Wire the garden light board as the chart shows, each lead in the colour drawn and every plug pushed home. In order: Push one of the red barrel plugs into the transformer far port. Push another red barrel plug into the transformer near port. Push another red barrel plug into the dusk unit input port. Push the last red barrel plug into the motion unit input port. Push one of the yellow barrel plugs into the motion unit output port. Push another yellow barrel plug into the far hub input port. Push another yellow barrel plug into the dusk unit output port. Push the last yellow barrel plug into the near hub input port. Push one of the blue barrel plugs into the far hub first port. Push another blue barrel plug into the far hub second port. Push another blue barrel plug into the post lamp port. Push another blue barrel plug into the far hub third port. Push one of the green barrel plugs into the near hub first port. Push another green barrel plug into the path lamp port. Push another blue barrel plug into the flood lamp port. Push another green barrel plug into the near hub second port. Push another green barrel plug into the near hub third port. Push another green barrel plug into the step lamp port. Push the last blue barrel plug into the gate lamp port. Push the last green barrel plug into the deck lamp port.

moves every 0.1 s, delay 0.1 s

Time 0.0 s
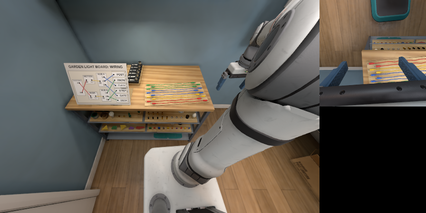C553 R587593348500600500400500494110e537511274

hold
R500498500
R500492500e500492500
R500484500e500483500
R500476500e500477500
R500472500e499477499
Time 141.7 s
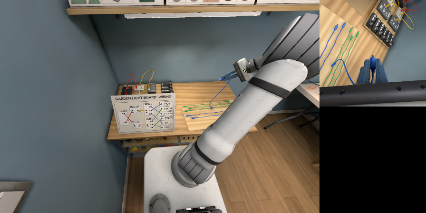C553 R598602383445577534446437556011e569524304

R503459544529482493500
R491474555527481493500
R478491563524482494500
R471503564521483495500
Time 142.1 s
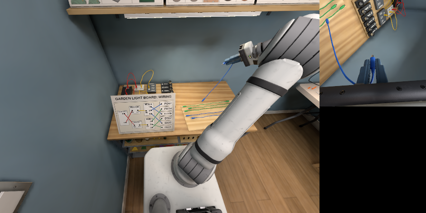C553 R599587401443567547429430514011e570525307

R467510563518484496500
R465513561517484496500
R460517557516484495500
R456522552516485495500
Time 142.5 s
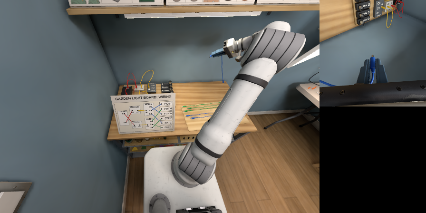C553 R586590426436559549426436479011e572534322

R450527543514486494500
R447532534512487492500
R443536524510489491500
R442539515508490491500
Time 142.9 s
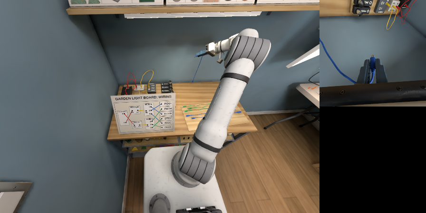C553 R567601443432557546426450454011e567543335

R442541508506492490500
R443541504505493490500
R443542502504494490500
R444542502504493489500
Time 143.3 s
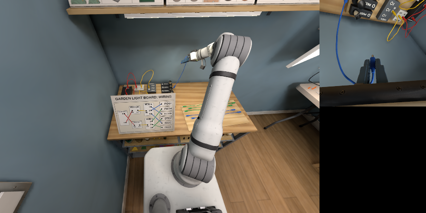C553 R541620447436563544427466441011e555543341

R444542502503494489500
R444542502502494489500
R445543502502495489500
R446543502502495488500
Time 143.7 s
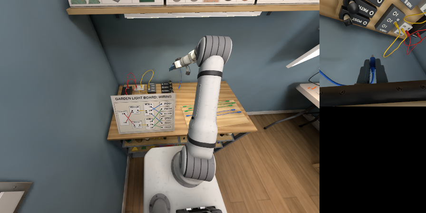C553 R519637448443571540428480434011e543546346

R446543502501495488500
R447541502500495488500
R453538502500496489500
R460533501501496491500
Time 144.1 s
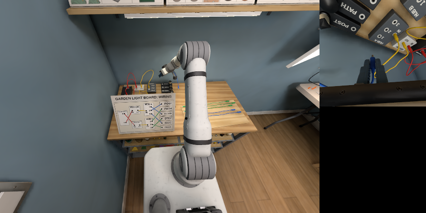C553 R498654449453580537430492429011e529553352

R470530500501497493500
R477528501500499494500
R484526501500500495500
R489521500500500495500
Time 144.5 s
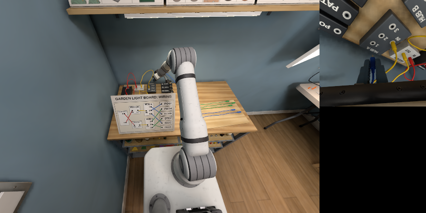C553 R488666450459584536432498427011e521560355

R495512500
R498504500
hold
hold
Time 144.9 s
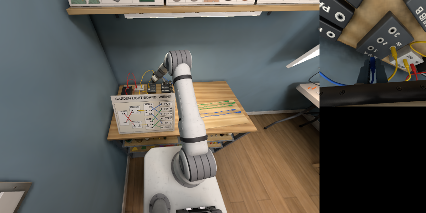C553 R486669450461585536432500427011e520562356

hold
hold
R504485502500500503500
R510468504500500507500
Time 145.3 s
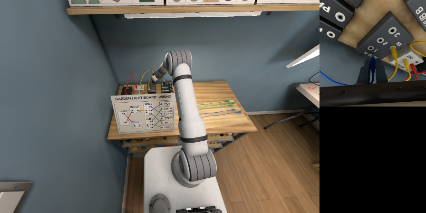C553 R486669450461585536432500427011e520562356

R517449506500500511500
R522440506499500513500
R527437505498501514500
R534440503498503514500
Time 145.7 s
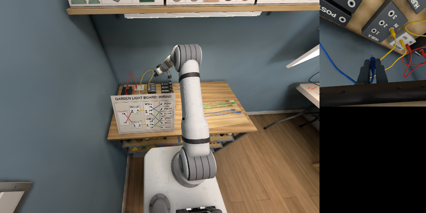C553 R494648452449578536432489427011e527555353

R541444502498504514500
R546448500497505514500
R550452498497506513500
R552455497497507512500
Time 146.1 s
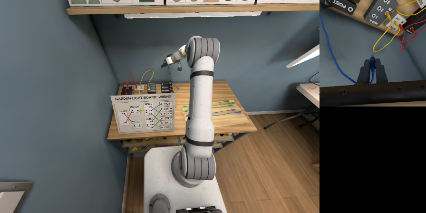C553 R513624452436567538431472433011e541546346

R555458496497506511500
R557462495496506511500
R560467494496506510500
R562471492497505508500
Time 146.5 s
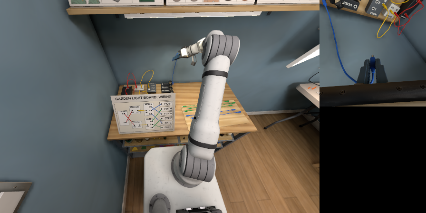C553 R533610450431560541431460440011e550544342

R564476491497505507500
R565479491496505507500
R565482490496505506500
R565482490497504505500
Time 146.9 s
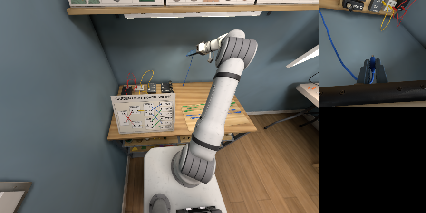C553 R558600446428554543431450448011e562545339

R561483490497504505500
R555486491497504505500
R542490493498503504500
R529492495499502502500
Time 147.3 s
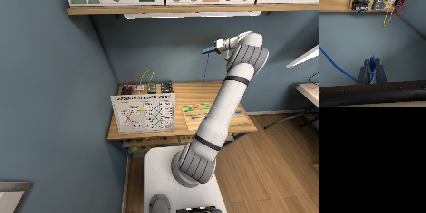C553 R582594442427551545432443454011e575550338

R515496498499501501500
hold
R500500500
hold
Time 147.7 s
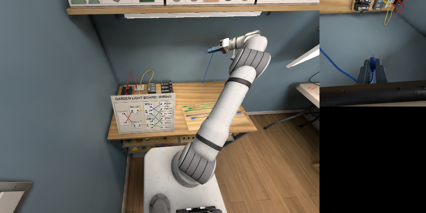C553 R588593441427551545432442455011e579554338

hold
hold
hold
hold
